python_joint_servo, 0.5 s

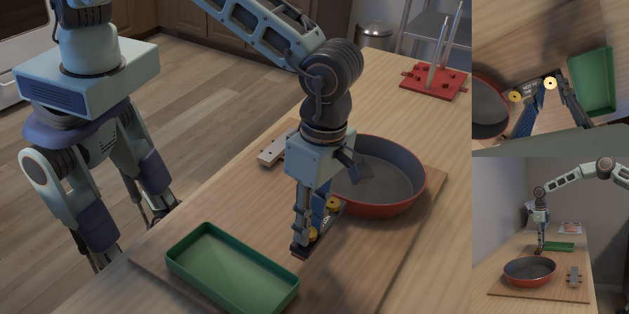R joints 32 56 28 63 -25 66 -169, 635 -203 99, 0 0 -100, -28 -96 0, 27. Torso joints 399. Camera 763 -743 642, -35 72 -60, 90 45 1
arm.servo_j([0.567, 0.974, 0.481, 1.107, -0.433, 1.152, -2.958])
arm.gripper.move(0.027)
torso.move(0.399)

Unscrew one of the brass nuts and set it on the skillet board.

arm.servo_j([0.569, 0.975, 0.488, 1.107, -0.439, 1.153, -2.988])
arm.gripper.move(0.040)
